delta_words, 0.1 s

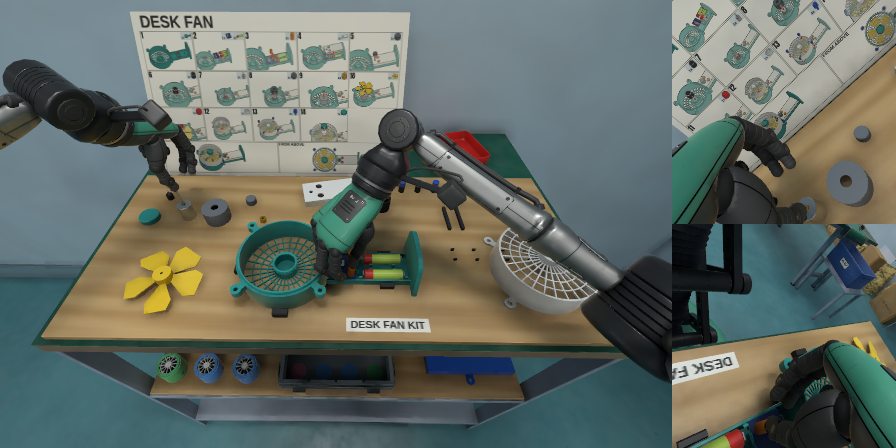R 15 409 270, 0 100 1, -77 1 -63, 13, tips 15 33 124, 23 61 125, 7 61 125, -10 40 66, -21 39 60. L -282 350 426, 1 100 0, -15 0 -99, 34, tips 15 -22 125, 24 -71 126, 6 -71 125, -10 -40 66, -22 -39 60. Base. Head 0 40. Camera 470, 0 75 66, 100 0 0

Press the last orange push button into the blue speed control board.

R right 1 down 8 tipaway 0 open 1t500499501i500500500r500500500l500500500 L down 1 away 1 tipaway 0 open 1t500500500i500500500m500500500r500500500l500500500 B500500500
